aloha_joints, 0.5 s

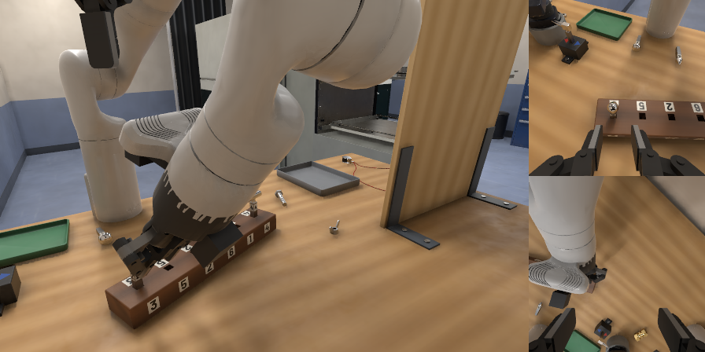R joints 45 21 -1 80 1 80 133, 376 3 313, 0 0 -100, 0 -100 0, 85. L joints 15 56 -28 81 7 87 -28, 347 105 96, -64 18 -75, 27 96 1, 32. Camera 574 -149 303, -33 88 -34, 94 34 -3
[0.266, 0.976, -0.487, 1.411, 0.126, 1.512, -0.483, 0.38, 0.791, 0.364, -0.026, 1.389, 0.010, 1.388, 2.325, 1.00]

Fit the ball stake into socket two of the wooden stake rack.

[0.285, 0.990, -0.493, 1.389, 0.135, 1.531, -0.468, 0.38, 0.790, 0.364, -0.026, 1.390, 0.009, 1.387, 2.326, 1.00]
